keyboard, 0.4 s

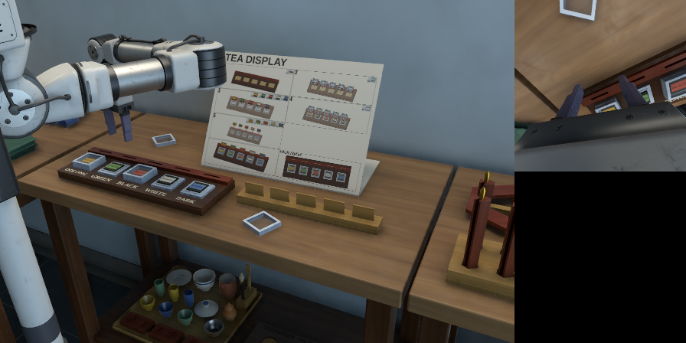R -387 501 1220, 0 100 0, 73 0 -69, 66. Base. Camera 1377, -2 46 89, 100 4 0

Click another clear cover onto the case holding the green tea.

> d60 f7 w67 e13
